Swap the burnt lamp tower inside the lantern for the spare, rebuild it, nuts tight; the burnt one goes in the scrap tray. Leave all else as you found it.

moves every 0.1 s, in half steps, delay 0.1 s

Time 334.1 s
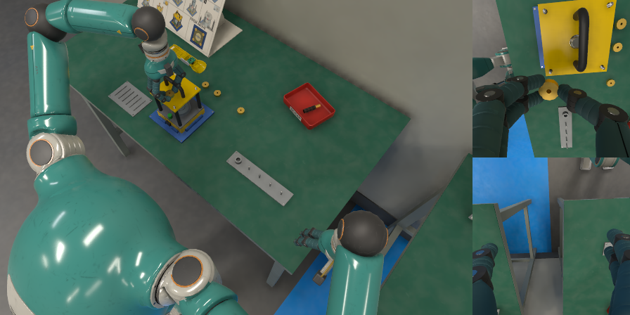C563 R546689283500600500424500565126t500425646i512574647m488574647e525658216 L449691399500600501576500565014t500515644i512485646m488484646e378646419

L500506500
hold
hold
L500516500
L502532500
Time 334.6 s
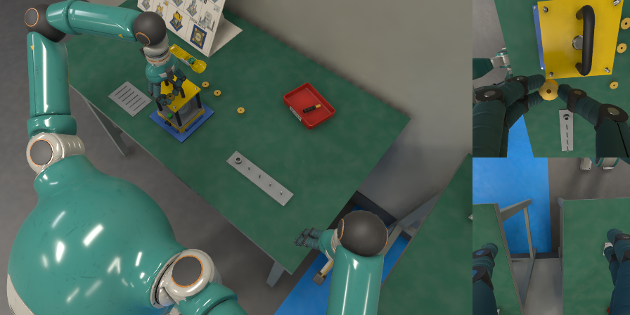C563 R546689283500600500424500565126t500425646i512574647m488574647e525658216 L449693399499600500576500565014t500515644i512485646m488484646e378646420

L502538502
L502536502
L500522500
hold
hold
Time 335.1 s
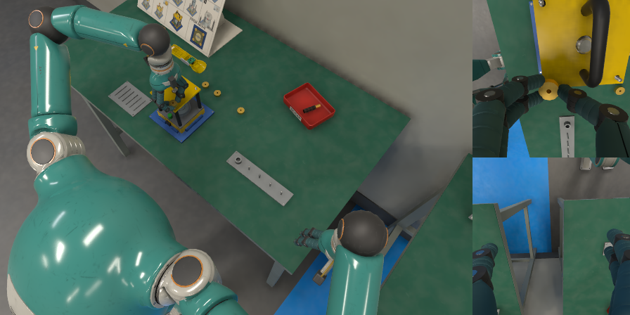C563 R546689283500600500424500565126t500425646i512574647m488574647e525658216 L449700399499600500576500565014t500515644i512485646m488484646e378649421

hold
L502502500
L502506500
L500508500
L500508500
L500508502
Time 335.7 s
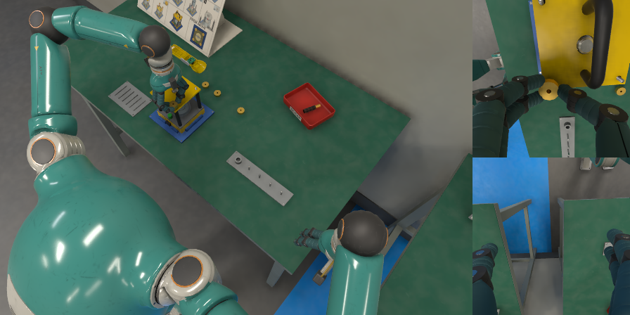C563 R546689283500600500424500565126t500425646i512574647m488574647e525658216 L449702399499600500576500565014t500515644i512485646m488484646e378650421

L500510500
L500508500
hold
hold
L500502500500540500500
L500500500502582500500e504506503
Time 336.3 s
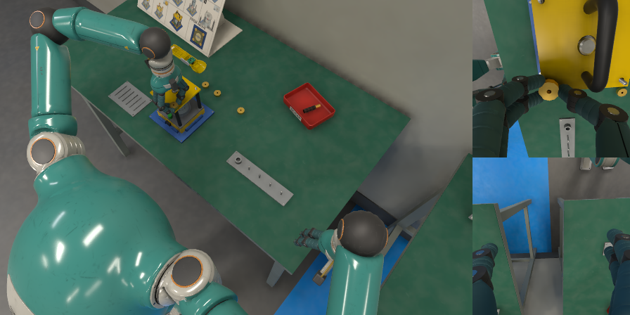C563 R546689283500600500424500565126t500425646i512574647m488574647e525658216 L449703399499600500578500563014t500515644i512485645m488484646e378651422

L500502498502602500500
L500502498500608500500
L500502500500610500500e503510505
L498502500500610500500
L498500500500610500500
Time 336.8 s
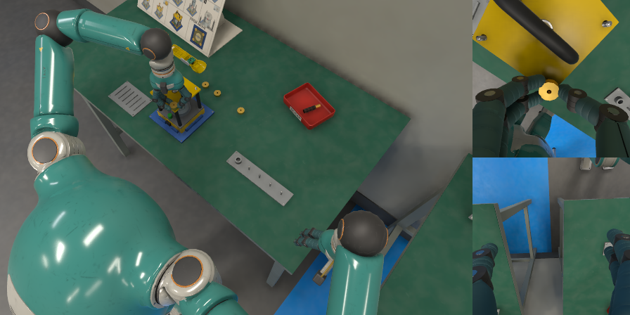C563 R546689283500600500424500565126t500425646i512574647m488574647e525658217 L449703399499600501592502460014t500516644i512485645m488484646e380653423

L498502500500610500500e503512505
L498502500500612500500
L498500500500604500500
L498500500500564500500
L500502502500522500500
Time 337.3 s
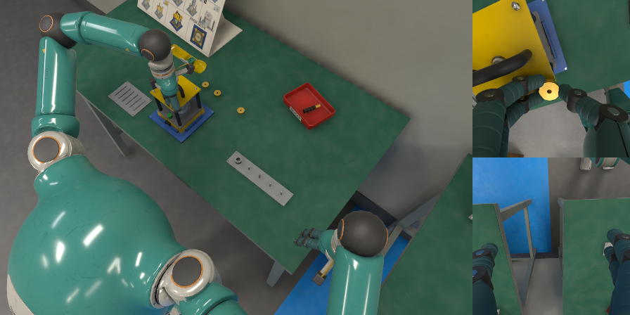C563 R546690283500600500424500565126t500425646i512574647m488574647e525658217 L449703398499600502527502404014t500516644i512485645m488485646e381657424

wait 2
Lt500491497i500506498m500507497
Lt500497499i500502499m500503499
Lt500501500i500499500m500499500
L500502500500492500500t500502500i500498500m500498500
L502502500500458500500i500498500m500498500e494490497
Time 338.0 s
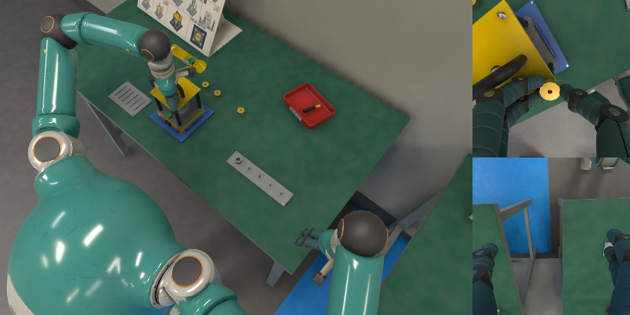C563 R546689283500600500424500565126t500425646i512574647m488574647e525658217 L449703398499600502527502404017t500518645i512484645m488484646e381657424

L502500500500422500500i500498500m500498500
L502498500500402500500
L502500502500394500500
L502500502500392500500e493482493
L502500500500390498500m500501500
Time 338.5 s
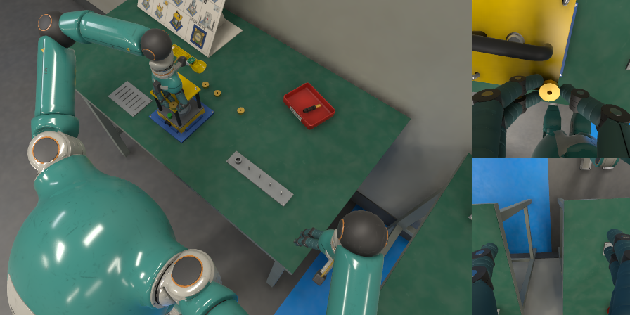C563 R546689283500600500424500565126t500425646i512574647m488574647e525659217 L449703399498600501592502461020t500519645i512482645m488481646e380653423

L500498502500390500500
L500500502500392500500
L500500502500390500500e495486493
L500500502500398500500
L500500500500436500500
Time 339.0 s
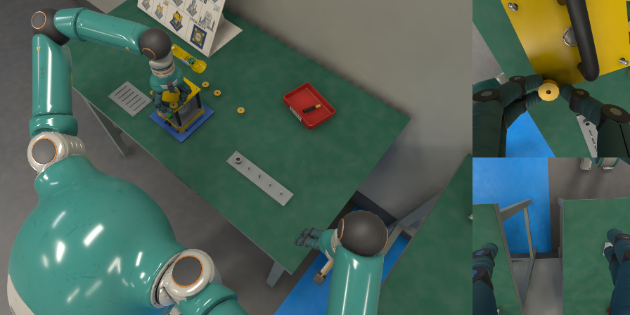C563 R546689283500600500424500565126t500425646i512574647m488574647e525659217 L449703399499600501582500557020t500519645i512482645m488481646e378650421

L500500500500478500500i500501500
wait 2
Lt500499500i500500501
Lt500489496i500507498m500509497
L500498498t500479490i500516494m500517493
L500498498500508500500t500473485i500522490m500523490
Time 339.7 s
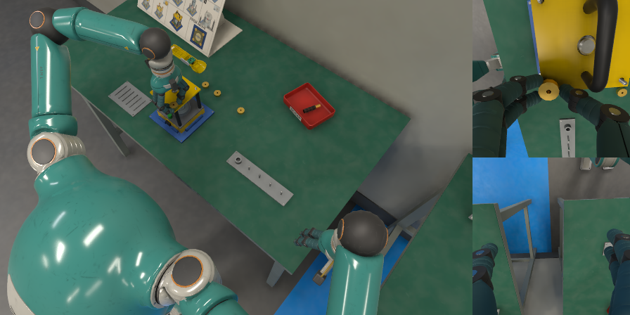C563 R546689283500600500424500565126t500425646i512574647m488574647e525659217 L449703399499600501576500565015t500516644i512484646m488483646e378650421

L500498498500542500500t500475486i500520491m500521491
L500498498500578500500t500475487i500519492m500522491e504504503
L502498498500596500500t500476488
L500498498500604500500m500521491
L500498498500610500500t500477489i500518493m500521492e503510505
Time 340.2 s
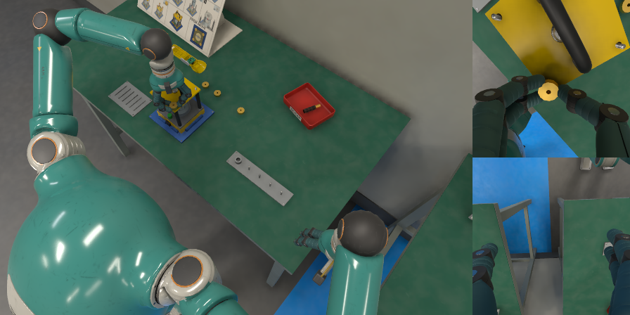C563 R546689283500600500424500565126t500425646i512574647m488574647e525658217 L449703399499600501600501500013t500515643i512485645m488483645e379652423

L500498498500610498500t500478489i500517493m500520492
L498498500500610498500
L498498500500610500500t500479490i500516494m500518493
L498498500500610500500t500481491i500515494e504508503
L498500500500602500500i500514494m500517493
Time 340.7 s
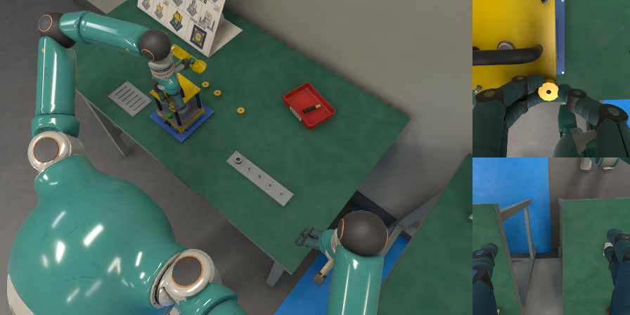C563 R546689283500600500424500565126t500425646i512574647m488574647e525659217 L449703398499600501551502414014t500515644i512485645m488483646e380656424

L498500500500564500500t500482492i500513495m500516494
L500500500500524500500
Lt500483492i500512495m500515494
hold
Lt500487495i500509497m500511496
Lt500496498i500503499m500504499
L500498502500492500500t500501500i500499500m500499500
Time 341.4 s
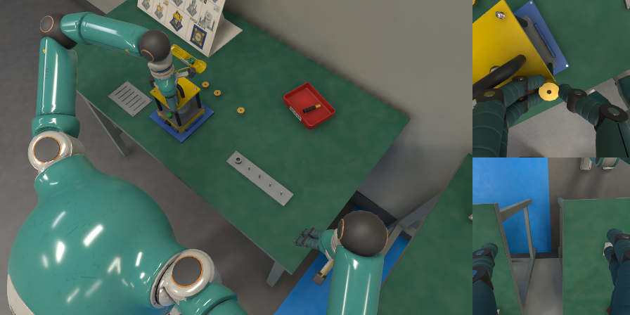C563 R546689283500600500424500565126t500425646i512574647m488574647e525659217 L449703398499600502525502403015t500516644i512485646m488483646e380657424

L500500502500458500500t500502500i500498500m500498500
L502500500500422500500
L502500500500402500500e497484493
L502500500500394500500
L500500502500392500500
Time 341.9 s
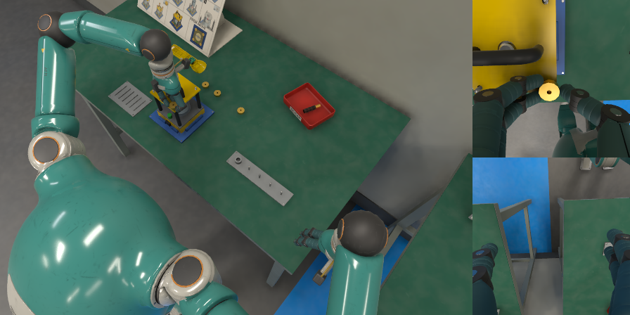C563 R546690283500600500424500565126t500425646i512574647m488574647e525659217 L449703398499600502582502442019t500518645i512482646m488481646e380654423

L500500502500390500500e495486495
L502500502500390500500
L502500502500390500500i500499500
L500500500498390500500e493486493
L500500500500396500500
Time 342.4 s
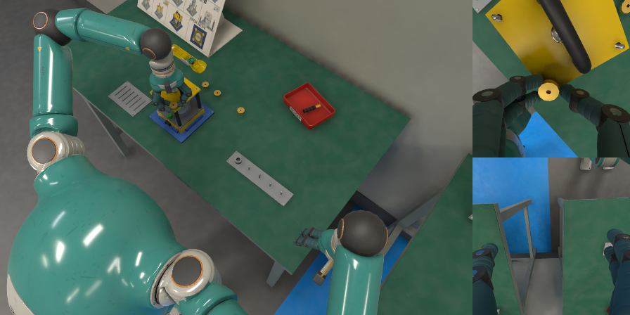C563 R546690283500600500424500565126t500425646i512574647m488574647e525658217 L449703399499600501591501541020t500518644i512482646m488480646e378651422

L500500500500436500500
L500500500500478500500
Li500501500
hold
L500500500t500499501i500499501m500503501
Lt500498500i500501500m500502500
Lt500489496i500509497m500509497
L498500500t500481491i500516494m500515494
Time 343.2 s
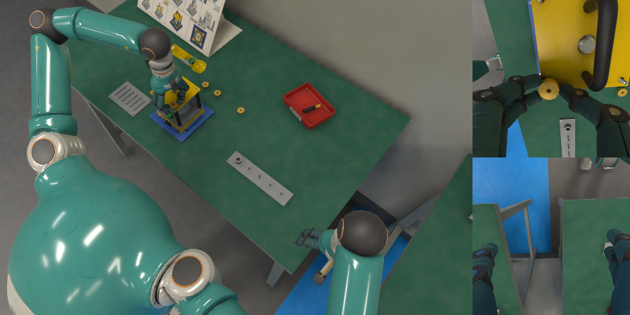C563 R546689283500600500424500565126t500425646i512574647m488574647e525659217 L449703399499600501576500565019t500517645i512481646m488482647e378650421

L498500500500508500500t500486494i500512496m500511496
L500498500500542500500t500486494i500512496m500511496
L500498498500576500500i500511496m500510496
L500498498500598500500t500485494i500512496m500512496e506506503
L500498498500608500500
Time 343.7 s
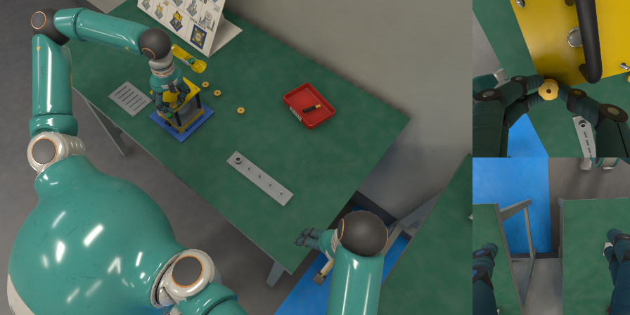C563 R546689283500600500424500565126t500425646i512574647m488574647e525659217 L449703399499600501595501531014t500515644i512484645m488485645e379651422

L500498498500608500500t500484493i500513496
L498498498500608498500t500483492m500513495e501512504
L498498500500610498500t500484493m500512496
L498500500500610500500t500485494i500512496
L498500500500612500500t500487494i500510496m500510496e503512505
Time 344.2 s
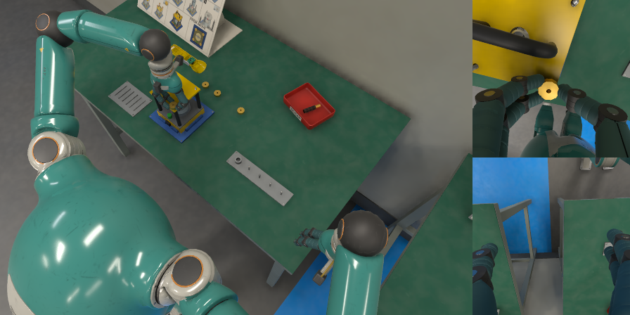C563 R546689283500600500424500565126t500425646i512574647m488574647e525659217 L449703398499600501575502434013t500515644i512484646m488485646e380655424

L500500500500602500500t500488495i500509497m500509497
L500500500500564500500t500489495i500508497m500507497
Lt500490496i500507498
Li500506498m500506498
L500498502500500500500
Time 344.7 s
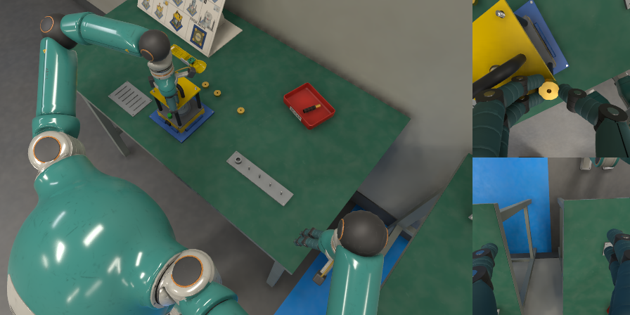C563 R546689283500600500424500565126t500425646i512574647m488574647e525659217 L449703398499600502525502403014t500516644i512484646m488485646e380657424

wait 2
L500500500t500493497i500505498m500505498
L500500500500494500500t500498499i500502499m500502499
L500500500500462500500t500501500i500499500m500499500
L502500502500428500500t500502500i500498500m500498500e495486495
L502500502500406500500t500502500i500497500m500497500
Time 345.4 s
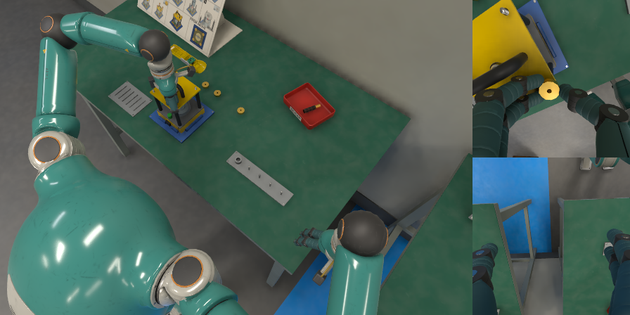C563 R546689283500600500424500565126t500425646i512574647m488574647e525659217 L449703398499600502543502410017t500517645i512483646m488483646e380656424

L502500500500394500500i500498500m500498500
L502500502500390500500
L502500502500390500500e495484493
L500500502500392500500t500501500
L500498502500390500500t500502500i500499500m500499500
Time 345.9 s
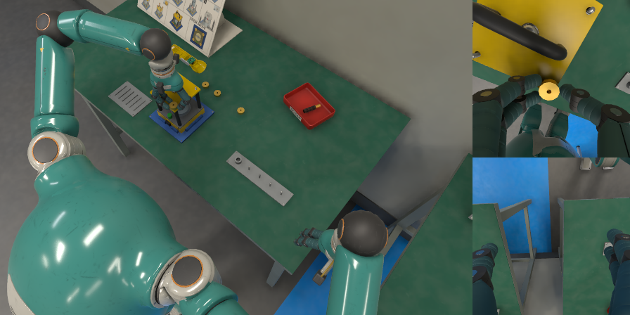C563 R546689283500600500424500565126t500425646i512574647m488574647e525659217 L449703399499600501600501498021t500519645i512481646m488481646e379652422

L500500502500390500500e495484493
L500500502500396500500
L498500500500436500500
hold
L500500500
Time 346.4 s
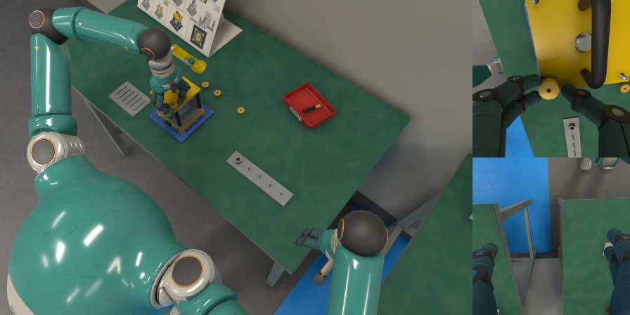C563 R546689283500600500424500565126t500425646i512574647m488574647e525659217 L449703399499600501578500563024t500521645i512480646m488480646e378650421

L502500500500500500500m500499500
Lt500501500
L500500500t500498500i500503500m500504500
Lt500497500i500504500
hold
L500500500500502500500t500499500i500501500m500501500
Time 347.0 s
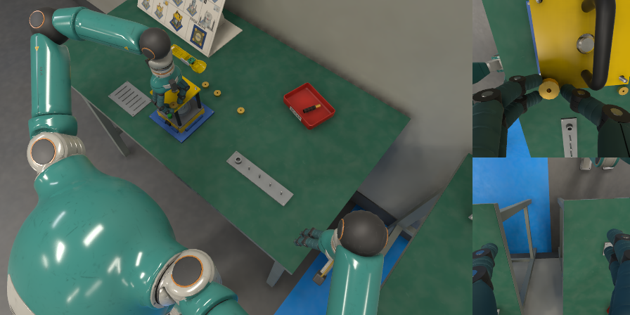C563 R546689283500600500424500565126t500425646i512574647m488574647e525659217 L449703399499600501578500563019t500519645i512482646m488483647e378650421

L500500500500508500500t500490496i500508497m500508497
L500500500500538500500t500480491i500516494m500516494
L500500500500572500500t500476487i500520491m500520491
L500500498500594500500t500478489i500519492m500517492e506508503
L500500498500604500500i500519492m500517493
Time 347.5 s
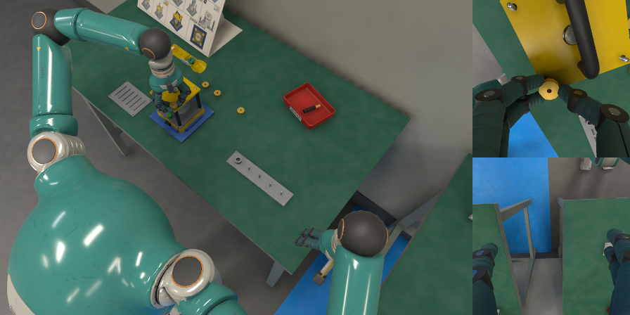C563 R546690283500600500424500565126t500425646i512574647m488574647e525659217 L449703399499600501599501511013t500515643i512484645m488486645e379651422

L500498498500608500500t500480491i500518493
L500498498500610500500e505510505
L500498500500610500500
L498500500500610500500i500517493
L498500500500610500500t500481491i500516494m500515494e499510504
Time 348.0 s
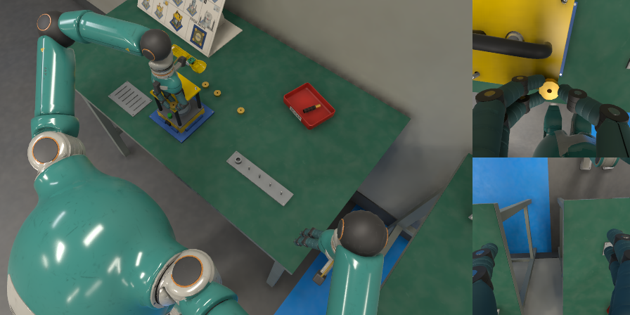C563 R546689283500600500424500565126t500425646i512574647m488574647e525659217 L449703398499600502560502420013t500516644i512485645m488486645e380655424

L498500500500602500500t500482492i500515494m500514495
L500498500500564500500i500514495m500513495
L500500500t500483493
L500500500t500484493m500512495
Li500513495
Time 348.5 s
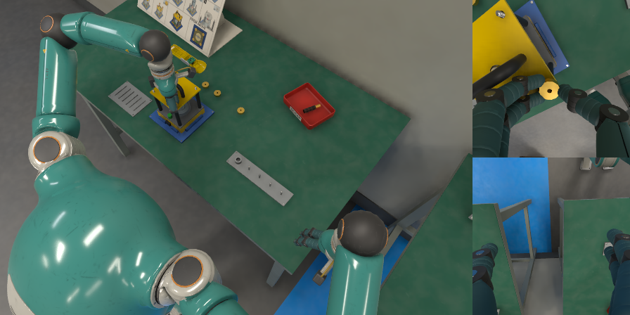C563 R546689283500600500424500565126t500425646i512574647m488574647e525659217 L449703398499600502525502403014t500516644i512484646m488486646e380656424

Lt500489496i500510497m500509497
Lt500496499i500503499m500503499
L500500500500494500500t500501500i500499500m500499500
L500500500500464500500t500502500i500498500m500498500
L502500500500428500500m500498500
L502500500500404500500e495486495
L502500500500396500500
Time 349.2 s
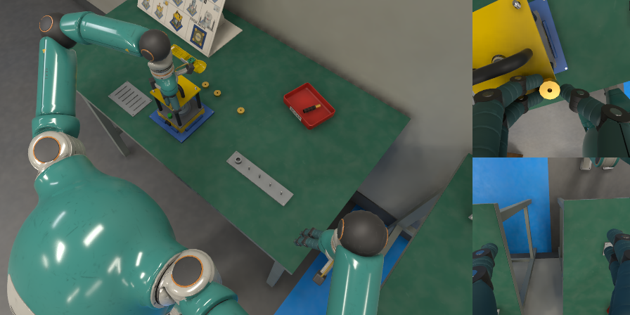C563 R546689283500600500424500565126t500425646i512574647m488574647e525659217 L449703398499600502559502419019t500519645i512482646m488482646e380655424

L502500502500392500500m500501499
L502500502500390500500e495486495
L500500502500390500500t500499500
L500500502500388500500m500501500
L500500502500390500500e493486493
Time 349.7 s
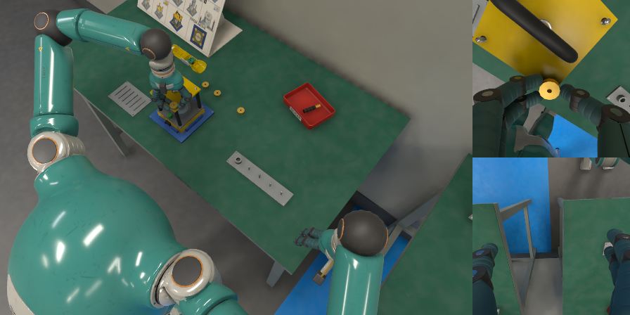C563 R546689283500600500424500565126t500425646i512574647m488574647e525658217 L449703399499600501600501509019t500518644i512482646m488482646e379652422

L500500502500398500500
L500500500500438500500
L500500500500478500500t500499499
hold
hold
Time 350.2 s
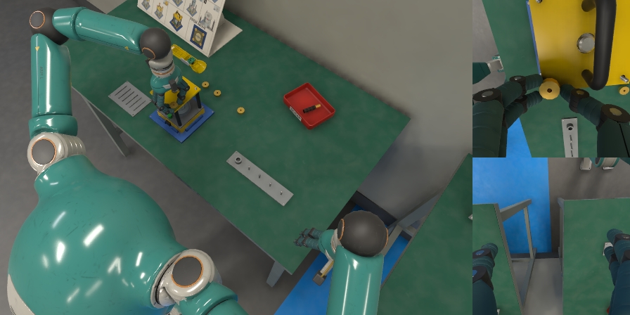C563 R546689283500600500424500565126t500425646i512574647m488574647e525659217 L449703399499600501578500563019t500519644i512482646m488482646e378650421

Lt500503501i500502500m500499500
Lt500492498i500507498m500507498
Lt500485494i500513495m500513495
L500500502500508500500t500488496i500509497m500510497
L500498500500538500500t500487495i500510496m500510496
L500498500500572500500t500486494i500512496m500511496
L500500500500594500500t500485493m500512495e506506503
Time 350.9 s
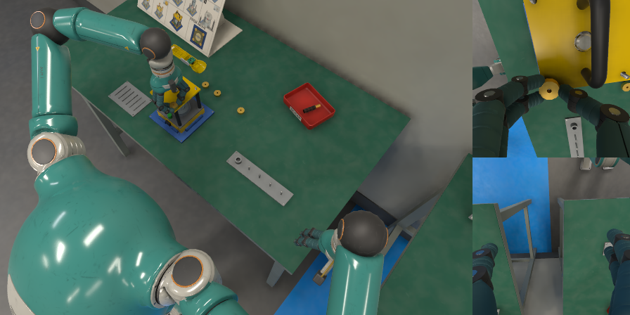C563 R546689283500600500424500565126t500425646i512574647m488574647e525659217 L449703399499600501592501539014t500516644i512484646m488484645e379651422

L500498498500604500500i500513495m500513495
L500498498500610498500t500484493i500513495
L500500498500610498500t500483493i500515495m500515495e503512505
L498498500500610500500t500481491i500516493m500516494
L498498500500610500500
